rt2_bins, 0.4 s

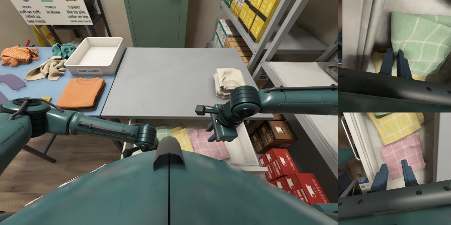R 348 -153 891, 10 14 -98, 99 3 11, 30. L 325 64 751, 11 -4 -99, 99 13 10, 11. Base. Head 0 53. Camera 104 0 1346, 61 0 -79, 0 -100 0

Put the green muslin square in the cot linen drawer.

0 128 128 128 128 128 128 186 129 128 123 128 141 139 240 128 128 128 128 128
